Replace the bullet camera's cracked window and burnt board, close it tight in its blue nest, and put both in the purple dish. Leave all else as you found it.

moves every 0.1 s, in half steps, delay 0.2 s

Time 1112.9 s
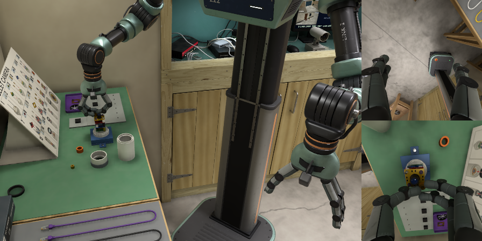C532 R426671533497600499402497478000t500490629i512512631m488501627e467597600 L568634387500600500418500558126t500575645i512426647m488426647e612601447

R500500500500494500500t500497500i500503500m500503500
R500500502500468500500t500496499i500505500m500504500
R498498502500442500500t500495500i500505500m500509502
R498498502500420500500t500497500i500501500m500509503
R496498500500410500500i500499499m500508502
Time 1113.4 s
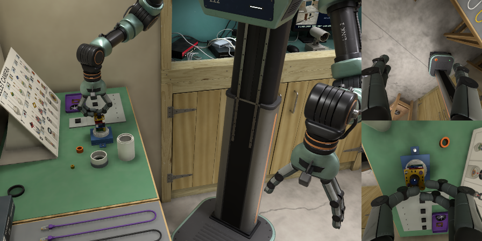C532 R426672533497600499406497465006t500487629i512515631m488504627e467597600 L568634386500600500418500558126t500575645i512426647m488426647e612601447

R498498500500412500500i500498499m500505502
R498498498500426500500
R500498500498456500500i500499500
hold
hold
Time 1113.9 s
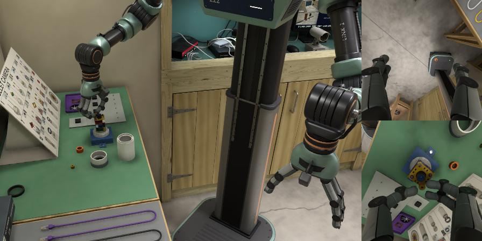C532 R425672532499600498451497413013t500484629i512515631m488514630e466596600 L568634387500600500418500558126t500575645i512426647m488426647e612601447

R502498500500500502500
hold
R502498502500500500500
hold
hold
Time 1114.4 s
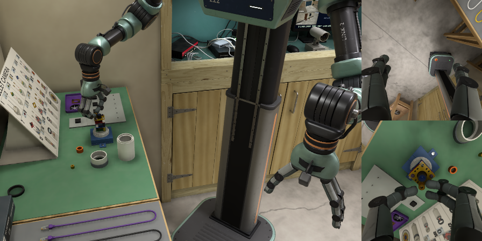C532 R425672532498600497454496411013t500484629i512515631m488514630e466596601 L568634387500600500418500558126t500575645i512426647m488426647e612601447

Rt500504500i500496500m500496500
Rt500505500i500495500
Ri500495500m500495500
Rt500504500i500499500m500495500
Rt500498500i500500499m500495500
Rt500498500m500495500
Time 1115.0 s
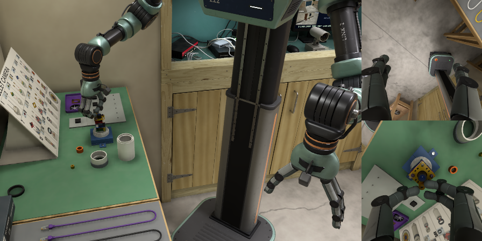C532 R425672532499600497454497411005t500488630i512512631m488510630e466596601 L568634387500600500418500558126t500575645i512426647m488426647e612601447

Rt500501498i500497498m500500499
Rt500506497i500494498m500498498
R502498500500502500500i500494498
R502498502500512500500t500504498i500496498m500499499
R502498502500528500500i500495498
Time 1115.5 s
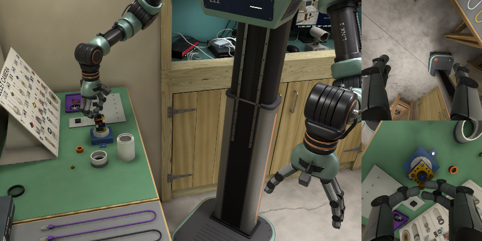C532 R425672532499600497454497411002t500489629i512511631m488506629e466596601 L568634387500600500418500558126t500575645i512426647m488426647e612601447

R504498502500558500500t500504498
R506498503500586500500i500494497
R506500505500604500500m500499500
R506500503500604500500
R506500501500568500500t500505498i500493497
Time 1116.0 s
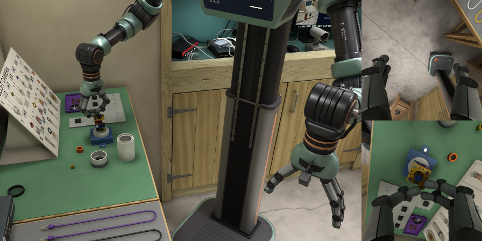C532 R425672533497600498413497451002t500489629i512512631m488505629e467596601 L568634387500600500418500558126t500575645i512426647m488426647e612601447

Rt500506497i500492496m500499499
Rt500507496m500498499
Ri500491495
Rt500508495i500490495m500497499
Rt500509494i500489494
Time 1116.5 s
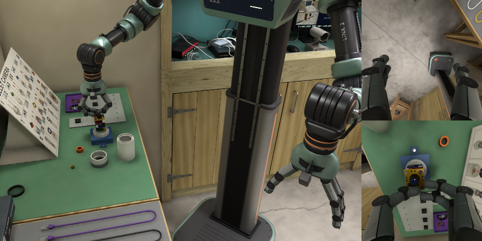C532 R426672533497600499402497478001t500489629i512512631m488502628e467597600 L568634387500600500418500558126t500575645i512426647m488426647e612601447

Rt500507496i500492496
R502500500500502500500t500502499i500497499m500501500
Rt500499500i500501500m500502500
Rt500497500i500502500m500504501
R500500500500492500500t500496500i500504500m500505501
R500498502500468500500t500495500i500504500m500505500
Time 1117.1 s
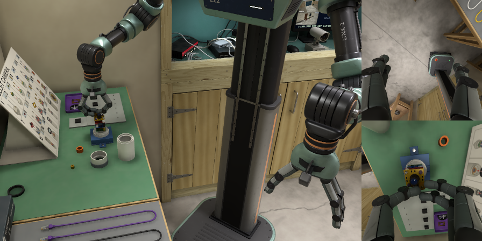C532 R426672533497600499402497480002t500489629i512513631m488503627e467597600 L568634387500600500418500558126t500575645i512426647m488426647e612601447

R498498502500442500500t500497500i500502500m500507501
R498498502500420500500i500499500m500507502
R496498500500410500500m500506502
R496498500500412500500m500504502
R498498500500424500500
